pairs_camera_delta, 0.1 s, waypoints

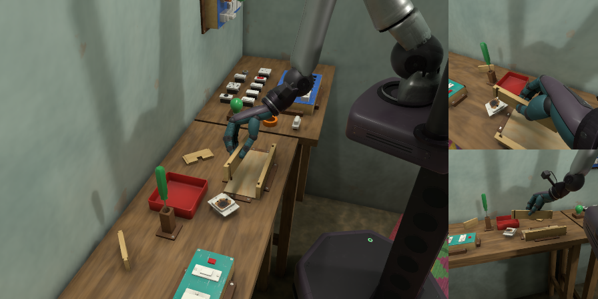R 36 8 943, -20 98 6, -97 -20 12, 7, tips 16 37 125, 21 60 125, 5 57 125, -13 53 122, -28 55 109. Camera 682, -2 -80 -60

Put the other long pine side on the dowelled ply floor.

position x=-6 y=+4 z=+68 rotation rx=+6.6 ry=+1.4 rz=-1.0 grip=-7 thumb thumb_x=+1 thumb_y=+22 thumb_z=-9 index index_x=-1 index_y=-11 index_z=-4 middle middle_x=-1 middle_y=-5 middle_z=-2 ring ring_x=+0 ring_y=-3 ring_z=-1 little little_x=+0 little_y=+1 little_z=+0
